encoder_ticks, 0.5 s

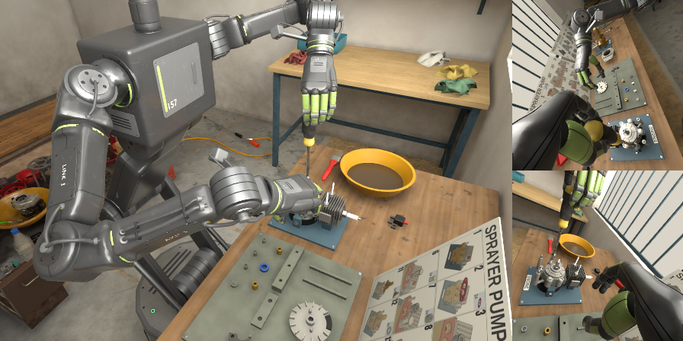R joints 44 46 -33 103 92 -69 -21, 477 -140 1013, -3 33 -95, 49 83 27, 46, tips 15 16 124, 23 77 125, 6 77 125, -10 40 66, -21 39 59. L joints 108 46 -92 114 107 -58 -3, 416 70 1112, 1 1 -100, -33 94 1, 23, tips 14 -27 124, 18 -64 125, 3 -65 125, -13 -60 121, -28 -62 109. Torso joints 450. Base. Camera 651 -596 1476, -40 70 -60, 87 48 -2
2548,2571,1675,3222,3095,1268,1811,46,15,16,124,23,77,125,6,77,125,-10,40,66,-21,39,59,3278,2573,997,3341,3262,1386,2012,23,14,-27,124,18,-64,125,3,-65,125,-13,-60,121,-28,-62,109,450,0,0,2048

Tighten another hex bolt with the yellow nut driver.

2548,2571,1675,3222,3095,1268,1811,46,15,16,124,23,77,125,6,77,125,-10,40,66,-21,39,59,3265,2570,1000,3320,3305,1378,1922,8,17,-62,109,20,-40,115,4,-52,120,-13,-61,122,-28,-62,109,450,0,0,2048
